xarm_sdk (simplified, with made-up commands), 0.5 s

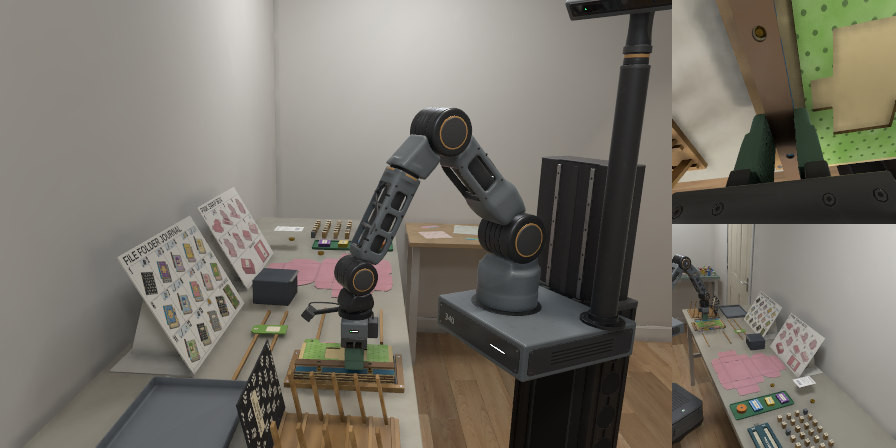R 453 1 55, 0 -1 -100, -45 -89 1, 21. Base. Camera 888 920 581, -38 -90 -22, -92 39 1
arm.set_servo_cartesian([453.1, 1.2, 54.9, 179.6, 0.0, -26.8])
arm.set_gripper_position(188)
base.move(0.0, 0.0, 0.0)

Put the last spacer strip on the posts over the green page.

arm.set_servo_cartesian([453.8, 1.8, 49.1, 177.9, 0.3, -26.9])
arm.set_gripper_position(99)
